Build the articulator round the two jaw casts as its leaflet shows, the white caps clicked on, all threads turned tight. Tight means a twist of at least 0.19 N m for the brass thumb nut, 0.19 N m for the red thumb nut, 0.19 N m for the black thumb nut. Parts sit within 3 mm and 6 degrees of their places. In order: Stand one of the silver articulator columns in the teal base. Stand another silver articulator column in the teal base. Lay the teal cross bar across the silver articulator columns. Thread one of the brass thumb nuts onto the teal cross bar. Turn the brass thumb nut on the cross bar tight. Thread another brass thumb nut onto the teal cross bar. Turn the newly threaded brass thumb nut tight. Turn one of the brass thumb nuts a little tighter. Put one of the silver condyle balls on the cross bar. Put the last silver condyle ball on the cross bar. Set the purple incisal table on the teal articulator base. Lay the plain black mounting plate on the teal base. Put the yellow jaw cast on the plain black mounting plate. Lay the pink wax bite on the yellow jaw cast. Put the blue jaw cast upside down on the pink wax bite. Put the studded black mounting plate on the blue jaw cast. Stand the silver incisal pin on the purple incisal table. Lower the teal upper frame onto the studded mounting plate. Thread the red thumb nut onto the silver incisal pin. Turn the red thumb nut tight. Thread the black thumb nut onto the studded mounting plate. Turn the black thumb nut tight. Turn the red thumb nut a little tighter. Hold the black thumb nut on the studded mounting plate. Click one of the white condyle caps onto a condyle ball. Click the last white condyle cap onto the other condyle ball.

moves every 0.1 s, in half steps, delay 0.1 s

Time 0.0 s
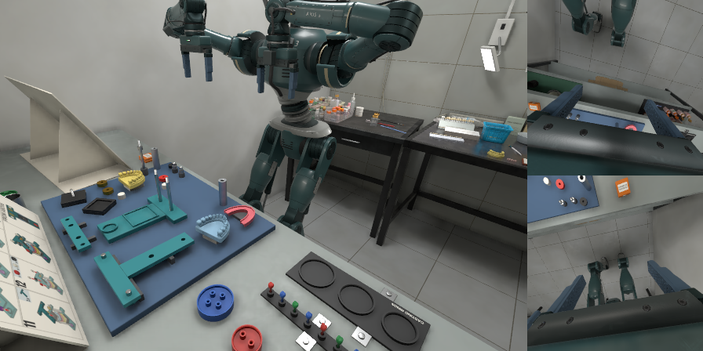C527 R438532493500600499426500567110e404491559 L503538462500600500575500434110e569492426

hold
B501501500
B504505501
B509509502
B514514503
B518519504
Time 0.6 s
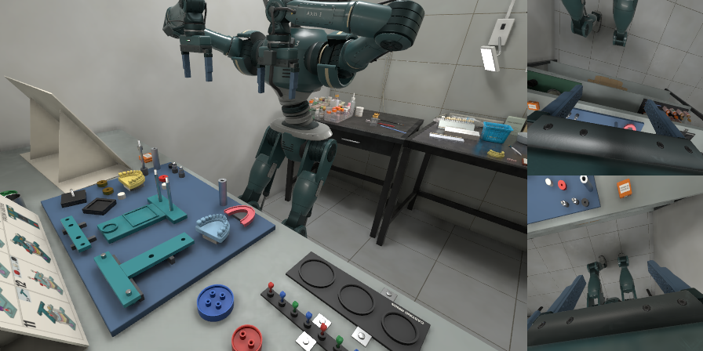C527 R439532489500600499425500566110e405491554 L504538459500600500575500434110e570492421

B522523505
B526527505
B529530506
B531533507
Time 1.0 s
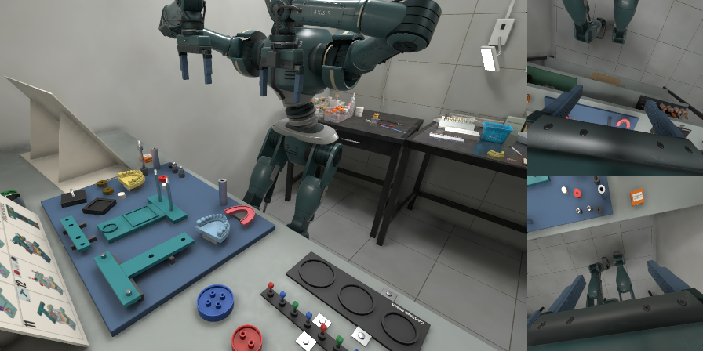C527 R441532474500600499424500565110e406491537 L506538444500600500576500435110e573492407

B533535507
B536537507
B537538508
B537539509
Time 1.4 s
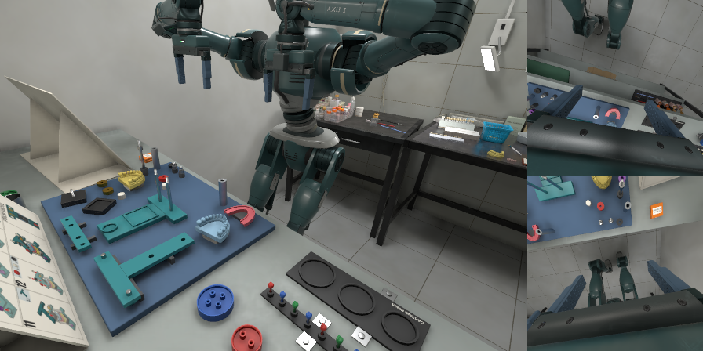C527 R444532451500600499423500564110e408491513 L510538423500600500577500437110e578492387

B537539508
B536538508
B536538508
B534536507
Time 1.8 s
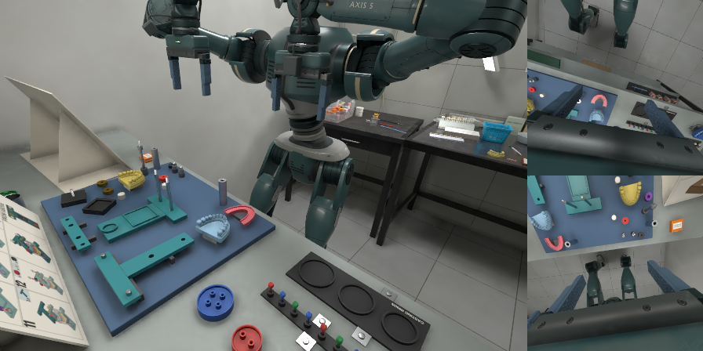C527 R448532427500600499421500562110e411491487 L515538400500600500579500439110e583492365

B532533506
B529530506
B526527506
B522523505
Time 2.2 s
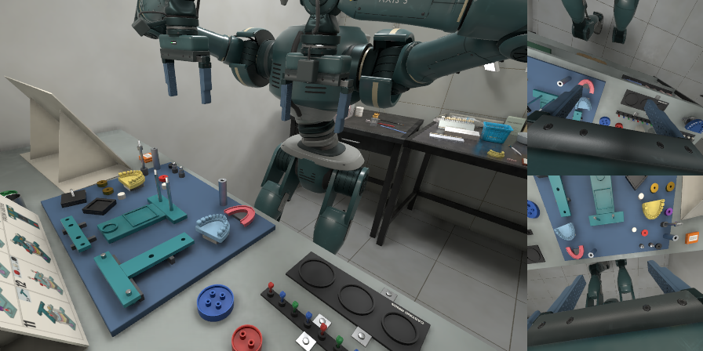C527 R452532406500600499420500560110e413491467 L520538381500600500580500440110e588492348

B518519504
B514515503
B510510502
B506505501
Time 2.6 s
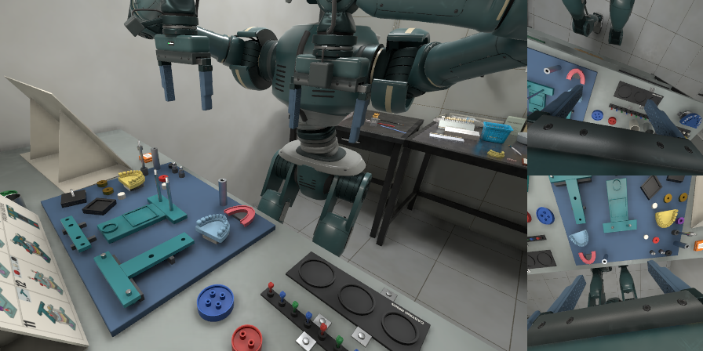C527 R455532395500600500420500559110e415491457 L522538370500600500581500441110e591492340

hold
hold
hold
hold
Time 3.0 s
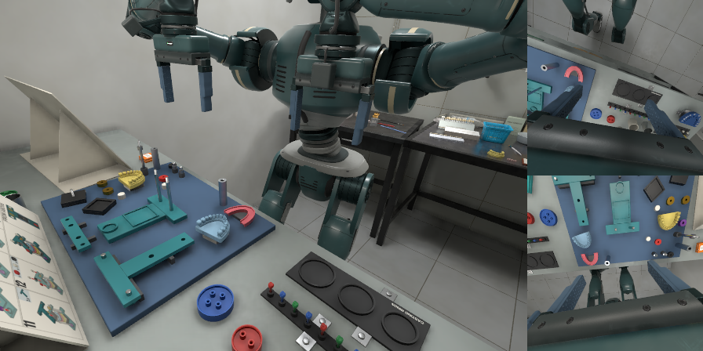C527 R455532394500600499420500559110e415491456 L522538369500600500581500441110e591492339

hold
hold
hold
R506514501500500500460
R514534502500498500460
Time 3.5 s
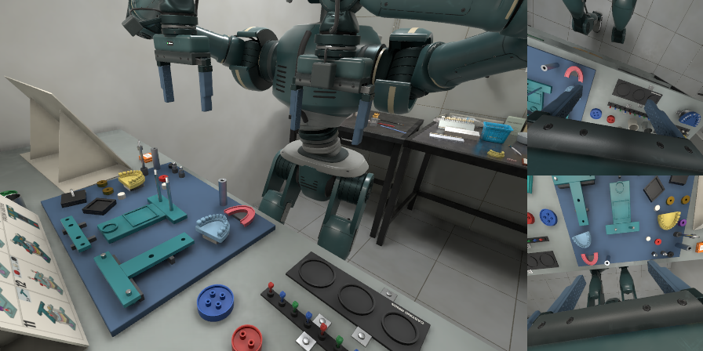C527 R455533394500600499420500559104e415491456 L522538369500600500581500441110e591492339

R527564505500498500460
R537588508500498500460
R543606509500496500460
R545614511500494500460e499544474
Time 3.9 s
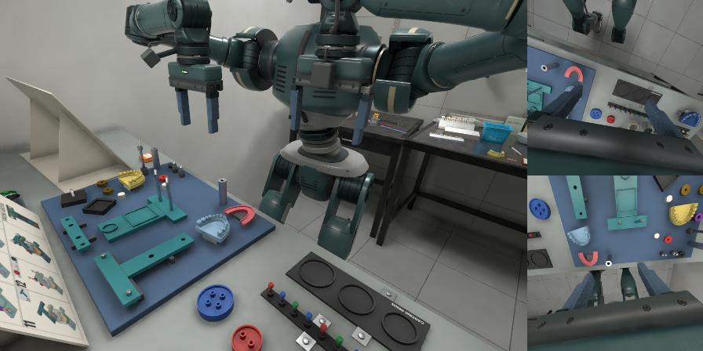C527 R462550395500600499418500558068e414498453 L522538369500600500581500441110e591492339

R544612511e503542472
R539600510500496500500e505540471
R529574507
R516548502
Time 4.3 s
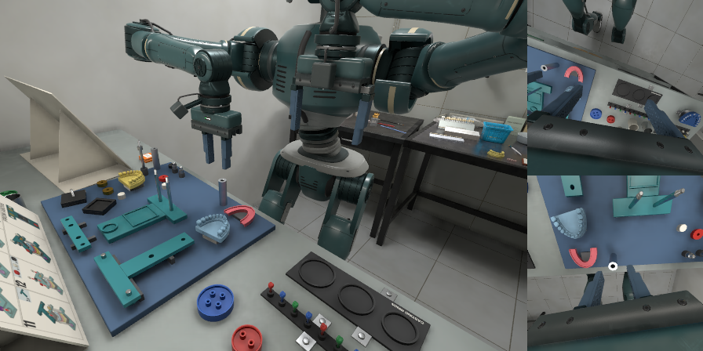C527 R470571397500600500417500555037e415507447 L522538369500600500581500441110e591492339

R506522501
hold
hold
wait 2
R498524500
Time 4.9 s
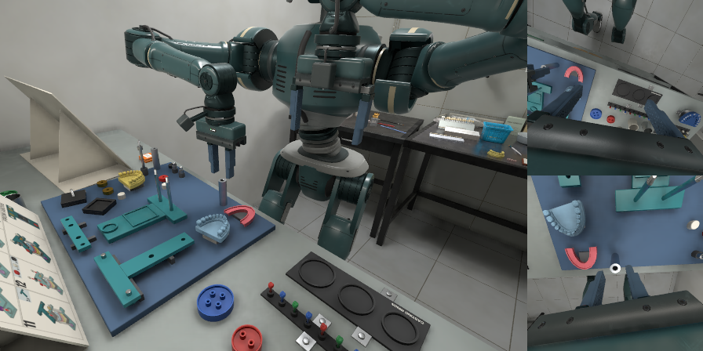C527 R471574397500600500417500555037e415508446 L522538369500600500581500441110e591492339

R498546500
R500554500
R500546500
R500536500
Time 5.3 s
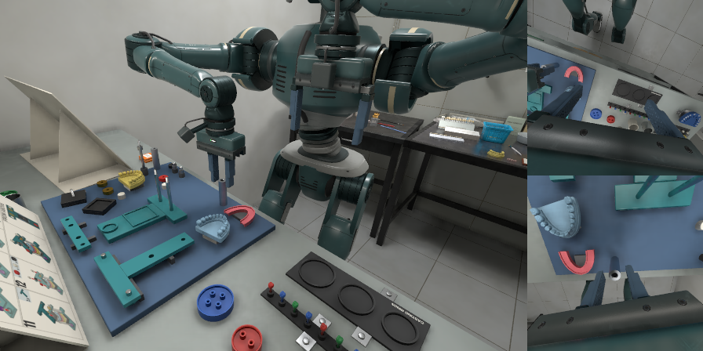C527 R471583397500600500417500555037e415514445 L522538369500600500581500441110e591492339

R500526500
R500516500
hold
hold
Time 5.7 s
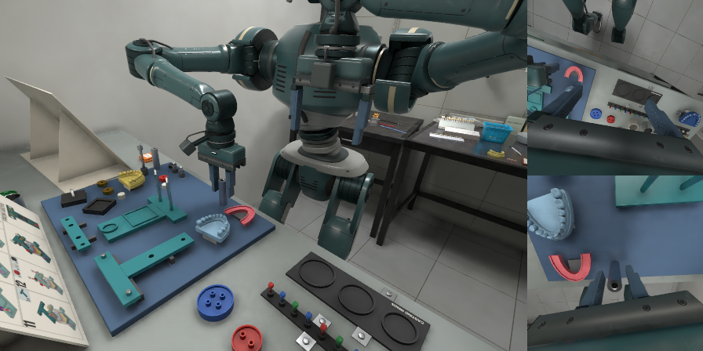C527 R471588397500600500417500556037e415516445 L522538369500600500581500441110e591492339

hold
R500498500500500500463
hold
hold
hold
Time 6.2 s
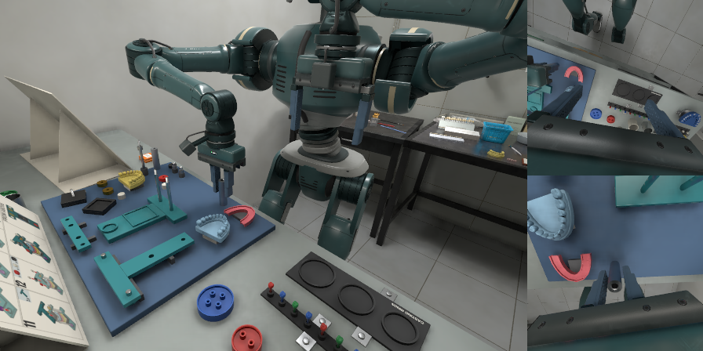C527 R471587397500600500417500555019e415516445 L522538369500600500581500441110e591492339

hold
hold
R500492500
R498478498500502500500
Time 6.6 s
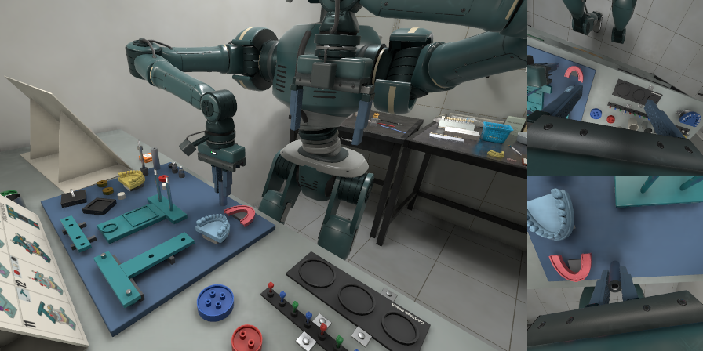C527 R471587397500600500417500556018e415515445 L522538369500600500581500441110e591492339

R483454492500508500500
R462428482500520500500
R438414471500532500500
R421414462500542500500e491454531
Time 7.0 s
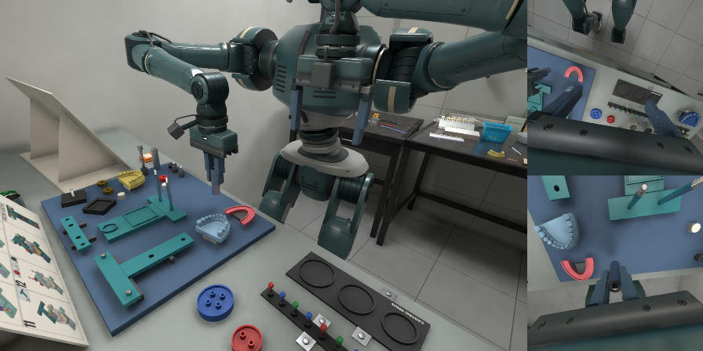C527 R463573393500600499425500566018e413509449 L522538369500600500581500441110e591492339

R413424459500546500500
R411434460500546500500
R424456464500540500500
R449484475500528500500
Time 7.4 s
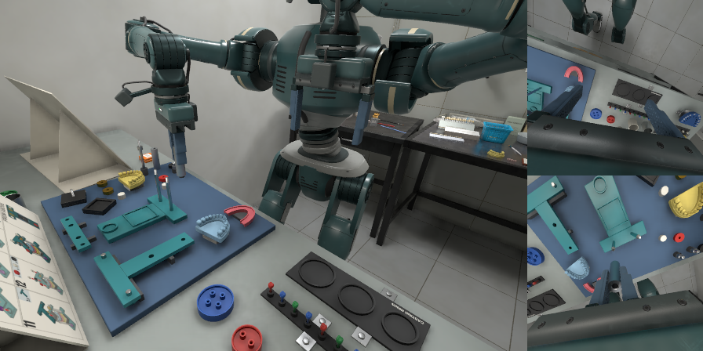C527 R446560385501600500450501586018e413503453 L522538369500600500581500441110e591493339

R472500487500516502500
R487504495
hold
hold
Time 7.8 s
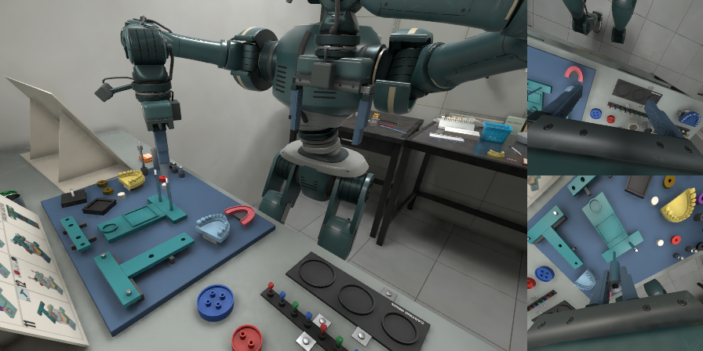C527 R442560384500600500456500590018e413503453 L522538369500600500581500441110e591493339

hold
R502504498
R502508496500500498500
R502512498
R502514500
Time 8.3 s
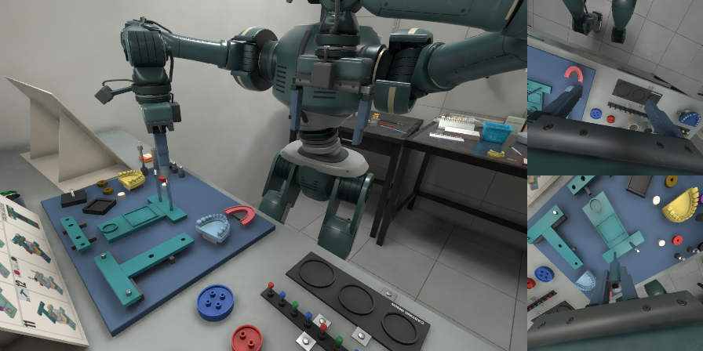C527 R442561383501600500456501590018e413504453 L522538369500600500581500441110e591493339

R502520500
R500524500
R500516500
R500506500
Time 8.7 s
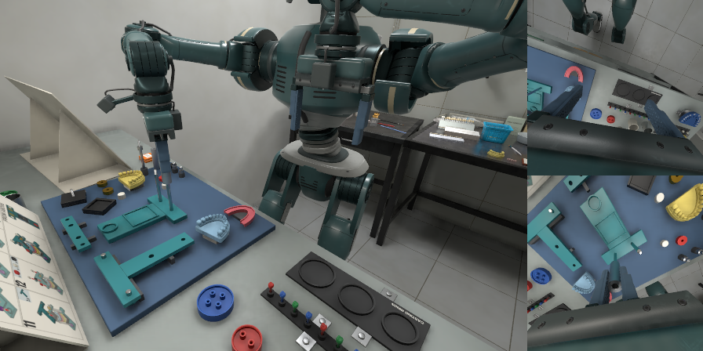C527 R442565383501600500456500590018e412506452 L522538369500600500581500441110e591493339

hold
R500500500
R500502500
R500518500
R500538500
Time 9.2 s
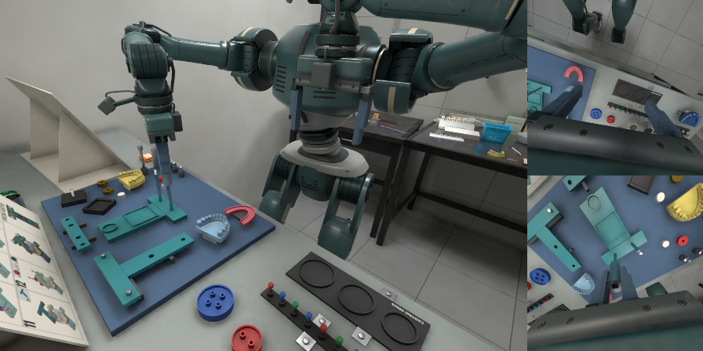C527 R442567383501600500456501590018e412507452 L522538369500600500581500441110e591493339

R500558500
R500568500e501524492
R500562500
R500548500
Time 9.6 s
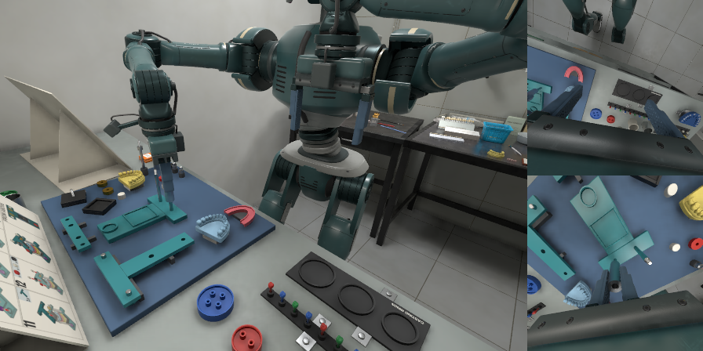C527 R442579383501600500456500590018e412512451 L522538369500600500581500441110e591493339

R500530500
R500516500
R500506500
hold
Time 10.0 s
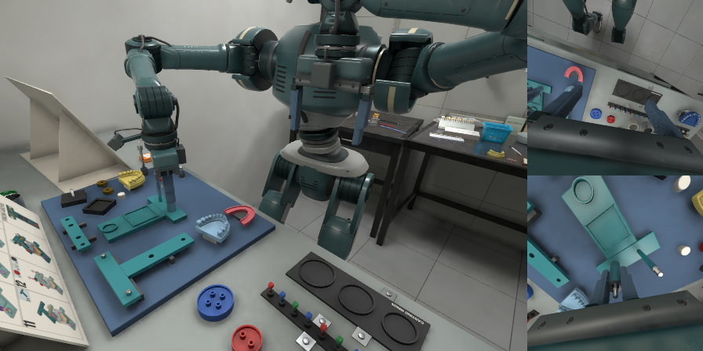C527 R442584383501600499456501590018e412514451 L523538369500600500581500441110e591492339

hold
R500502500500500500519
hold
hold
hold
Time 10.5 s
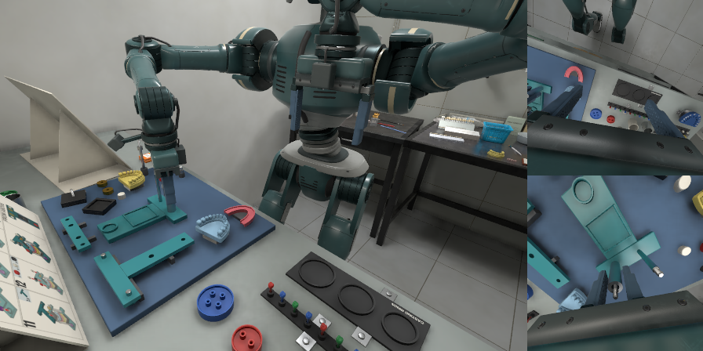C527 R442584383500600499456501590036e412514451 L522538369500600500581500441110e591493339

R500498502
R500484500
R500464500
R498430502
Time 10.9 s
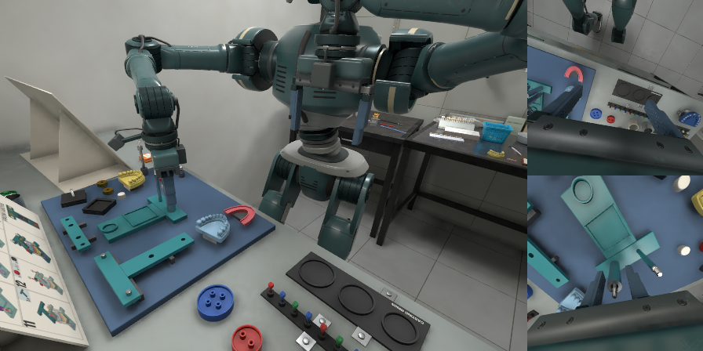C527 R442582383501600499456501590037e412512451 L522538369500600500581500441110e591493339

R493408513
R475416547
R455446585
R444476609
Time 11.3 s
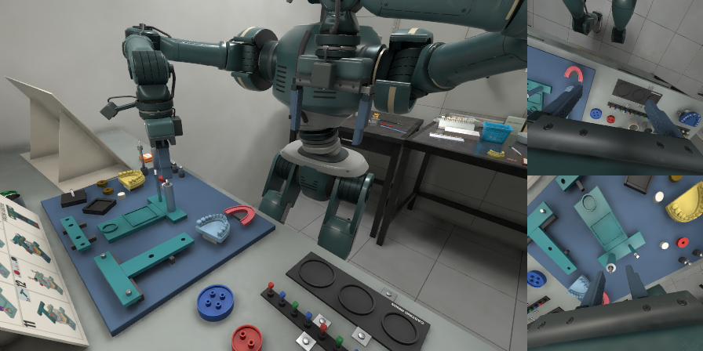C527 R439565390500600499456501590037e409506463 L523538369500600500581500441110e591493339

R440496615e484504629
R440510615e495508633
R442518615
R442524617
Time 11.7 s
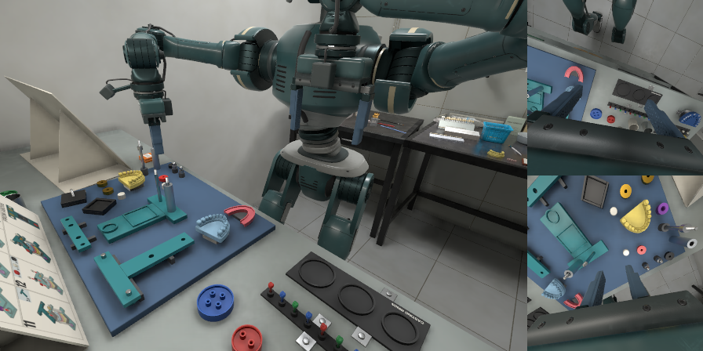C527 R427565413500600499456501590037e408508491 L522538369500600500581500441110e591493339

R442528615
R445530607
R452530596
R465526570
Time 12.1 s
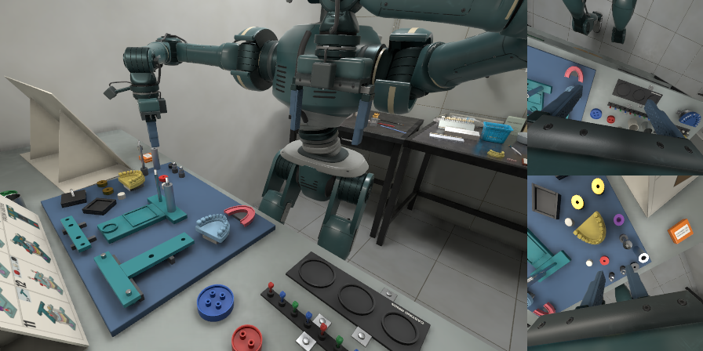C527 R415571437500600499456501590037e415514515 L522538369500600500581500441110e591493339

R479520543500498502500
R490512517
hold
hold
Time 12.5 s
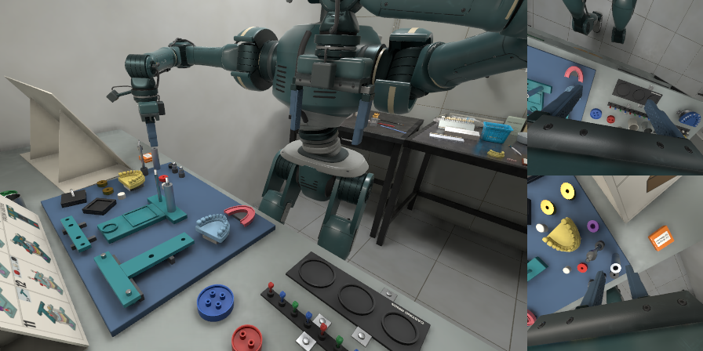C527 R411574445500600499455501589037e418516520 L522538369500600500581500441110e591492339

hold
R498522500
R498544500502500500500
R498552500
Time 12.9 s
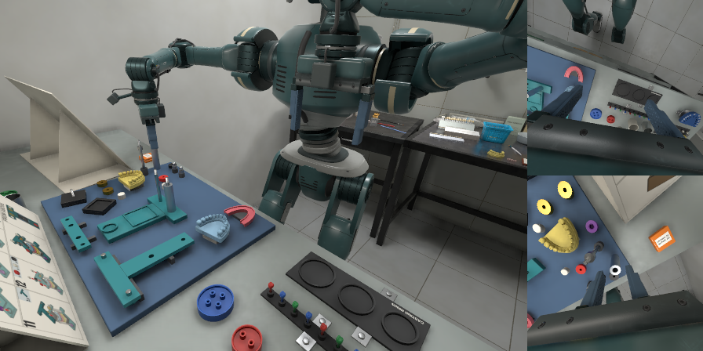C527 R411579445500600499455500589037e418516520 L523538369500600500581500441110e591492339

R500546500
R500536500
R500526500
hold
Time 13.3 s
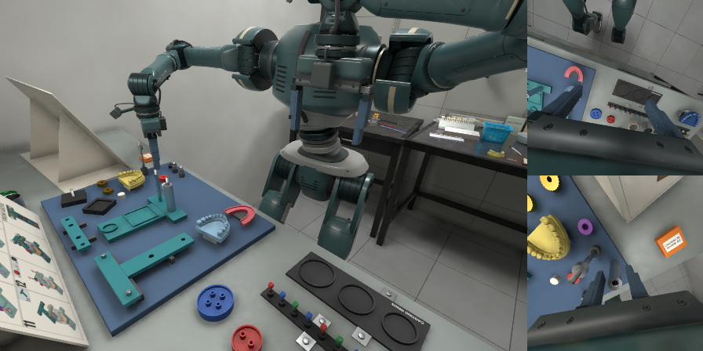C527 R411587445500600500455500589037e417517518 L522538369500600500581500441110e591492339

R500504500
hold
hold
R500500500500500500463
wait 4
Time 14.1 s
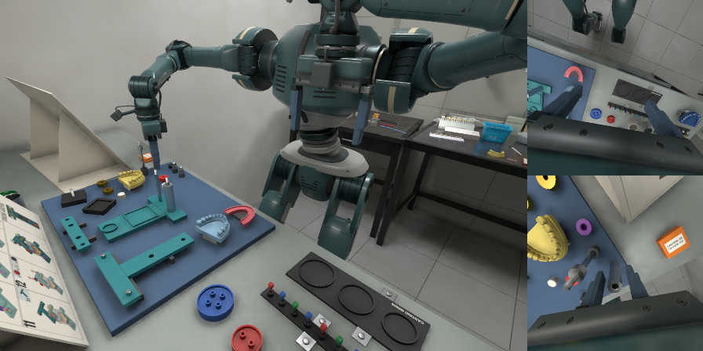C527 R411587445500600500455500589034e417517518 L522538369500600500581500441110e591492339

hold
hold
hold
R502490496
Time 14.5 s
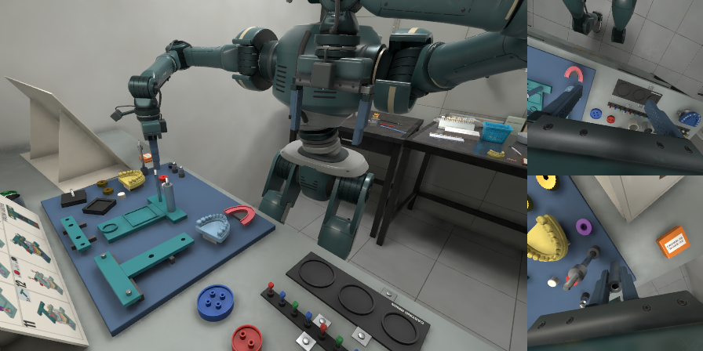C527 R411587445500600500455500589019e417517518 L522538369500600500581500441110e591492339

R505476489
R514458466500494500500
R527442433500486500500
R538434405500482500500e462474410 Le500500500
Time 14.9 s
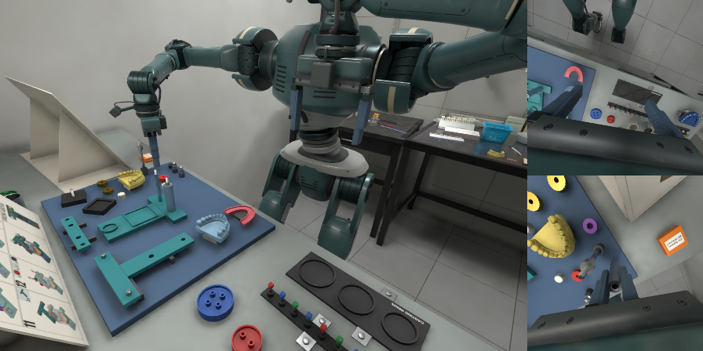C527 R413581440500600500453500588019e414515513 L522538369500600500581500441110e591492339

R544432390500480500500e462466392
R548436386500478498500e471460380
R549442382500478498500
R547448382500478500500
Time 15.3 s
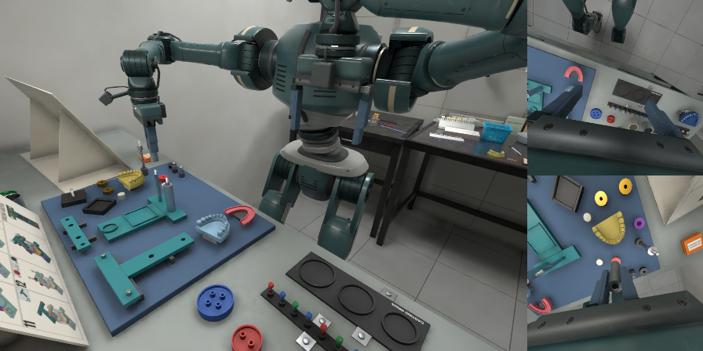C527 R422567417500600500440500580019e408508488 L522539369500600500581500441110e591493339

R548454386498478500500
R540468405498482500500
R527488435498488500500
R514502464498492500500
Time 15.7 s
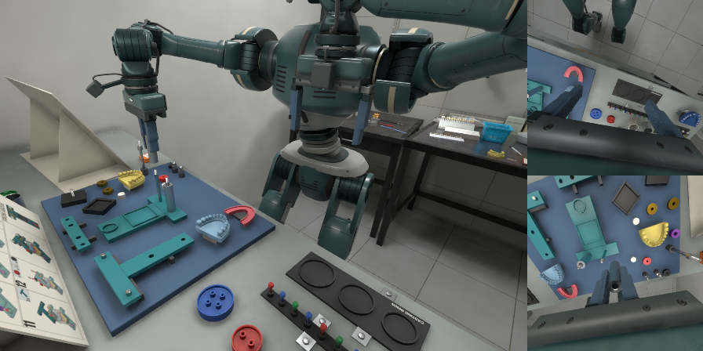C527 R431559395500600500429500571019e409504466 L523538369500600500581500441110e591492339

hold
hold
R500500500
hold
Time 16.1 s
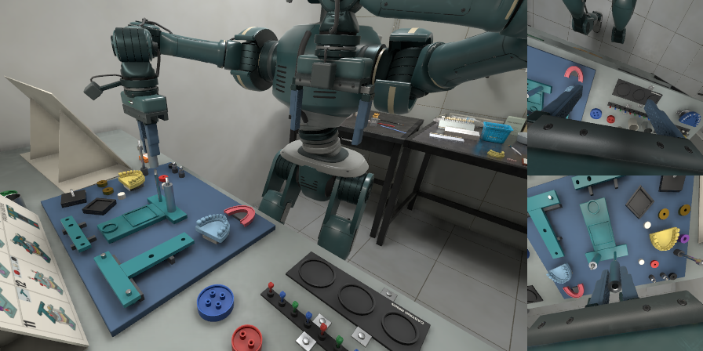C527 R432559393500600499427501569019e409504465 L522538369500600500581500441110e591492339

R500502500
R500506500
R500512500
R500514500
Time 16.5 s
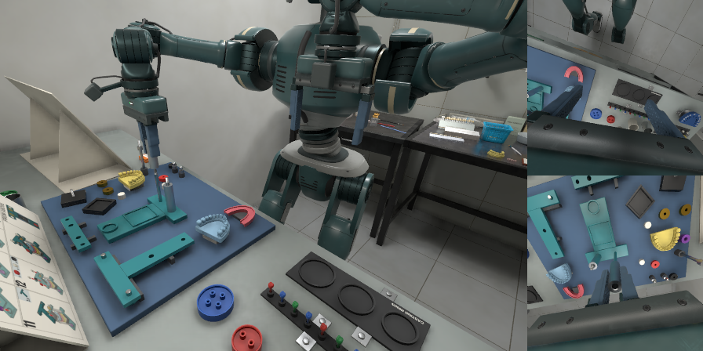C527 R432561392500600499428500569019e409504464 L522538369500600500581500441110e591492339

R500516500
R500522500
R500522502
hold
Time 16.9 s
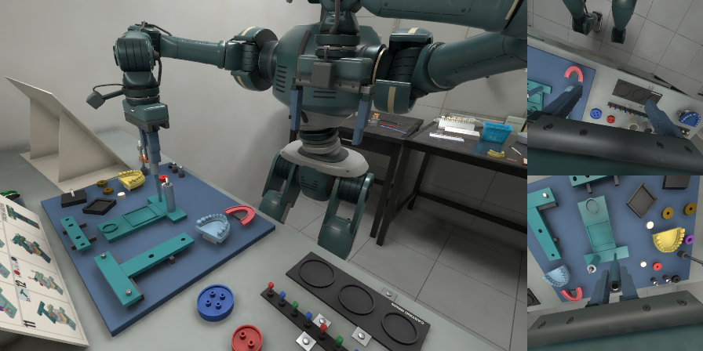C527 R432565392500600499428500569019e409506464 L522538369500600500581500441110e591493339

hold
hold
R500518500
R500538500
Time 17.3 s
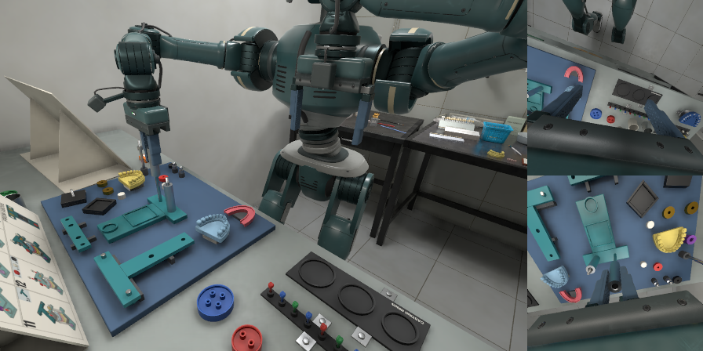C527 R432566392500600499428500569018e409507464 L523538369500600500581500441110e591492339

R500560500e499518494
R500568500
R502562500
R500548500
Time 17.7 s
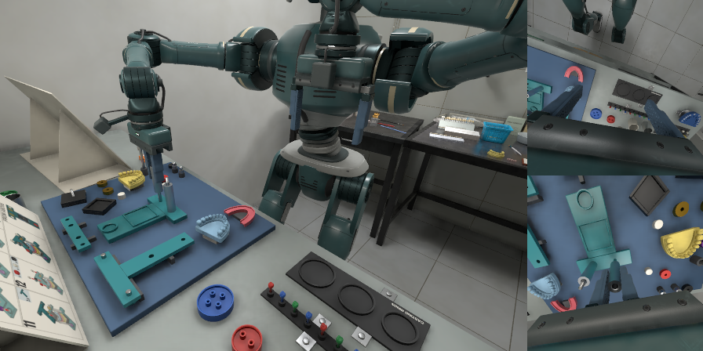C527 R432579392500600499428500569018e409512463 L522538369500600500581500441110e591492339

R500530500500500500500
R500516502
R500506500
hold
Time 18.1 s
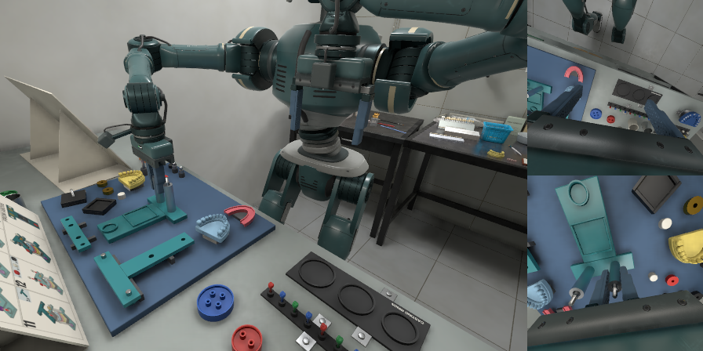C527 R432584392500600499428500569018e409514463 L522538369500600500581500441110e591492339

hold
R500500500500500500520
hold
hold
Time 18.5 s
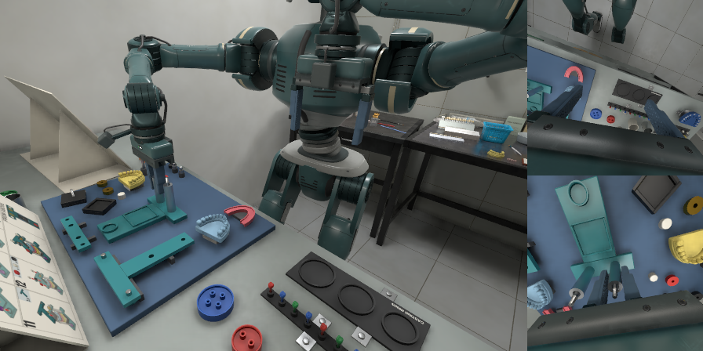C527 R432584392500600499428500569032e409514463 L522538369500600500581500441110e591492339

hold
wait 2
R500490500
R500472500
R491450491500512500500
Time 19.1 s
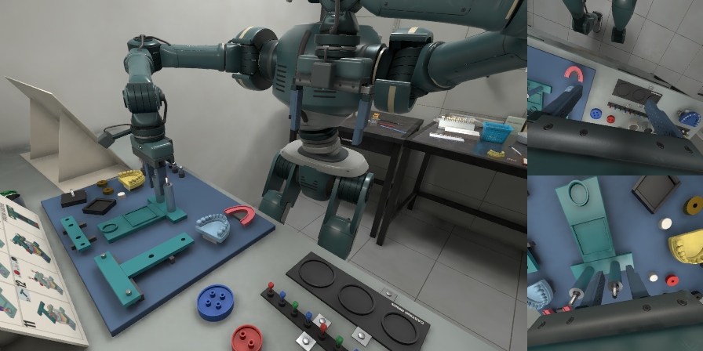C527 R432582392500600499428500569038e409513463 L522538369500600500581500441110e591492339

R475432475500536500500
R452444451500566500500
R432482431502594500500e515490452
R419518420502610500500e521508435
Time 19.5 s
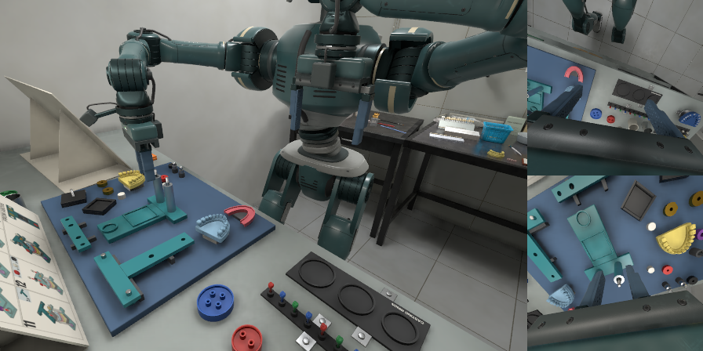C527 R425571385500600499455501589038e410509457 L523538369500600500581500441110e591492339

R415536419500616500500e526518429
R417546423500612502500
R426550430500600502500
R437550439498586502500
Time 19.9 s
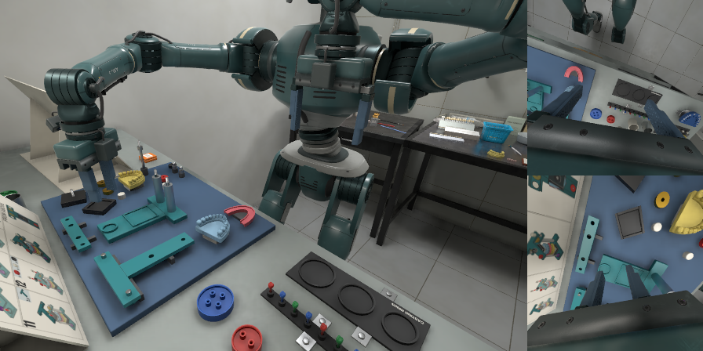C527 R408578369501600500534499594038e418514440 L522538369500600500581500441110e591492339

R455544457498564502500
R471536473498538502500
R487522487500516502500
hold
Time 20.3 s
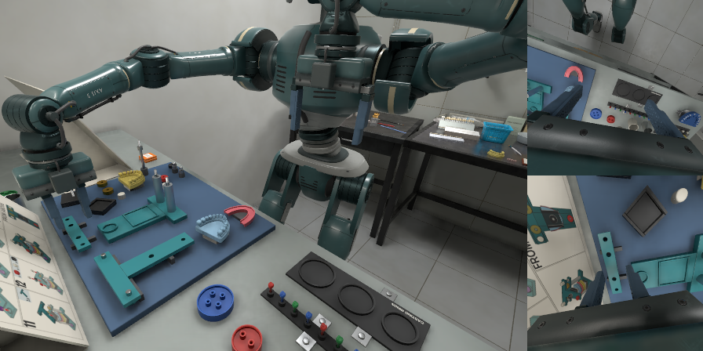C527 R400586361501600500569499573038e425520430 L522538369500600500581500441110e591492339

hold
hold
R498516500498500500500
R498530500
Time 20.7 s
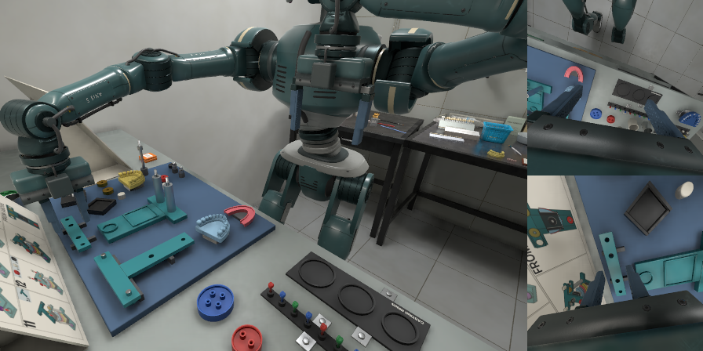C527 R400587360501600500569500572038e425521430 L522538369500600500581500441110e591493339

R500532500
R502522500
R500510500500500502500
hold
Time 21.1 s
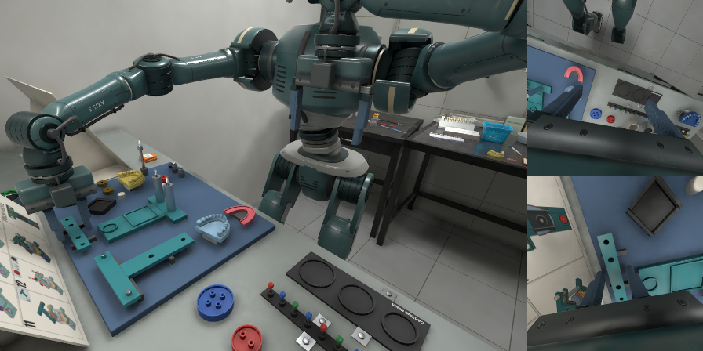C527 R399593360501600499569500572038e425524430 L522538369500600500581500441110e591493339

hold
R500500500500500500462
hold
hold
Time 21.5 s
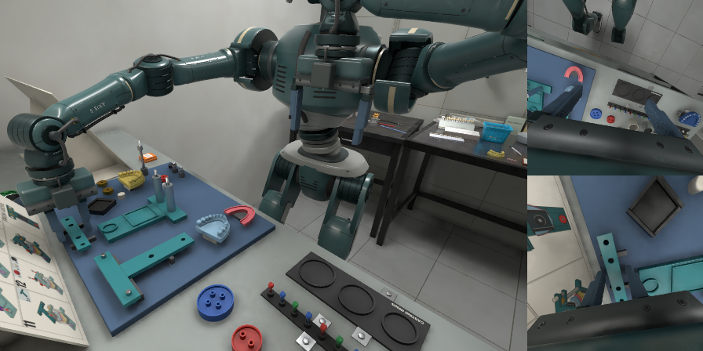C527 R399593360500600499569500572028e425523430 L522538369500600500581500441110e591493339

hold
hold
hold
R500498500
R502486502
